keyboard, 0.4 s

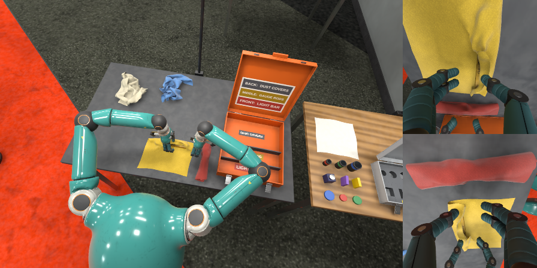R 17 1037 449, -16 99 2, -18 -1 -98, 40, tips 0 -29 146, 12 28 147, -12 28 147. L -114 1057 479, 18 98 -3, 18 0 98, 40, tips 0 29 146, 12 -28 146, -12 -28 147. Base. Camera 1124, 4 89 46, 100 -5 0

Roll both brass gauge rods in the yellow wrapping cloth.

R> a37 f13 w27 x1 L> a24 f4 w23
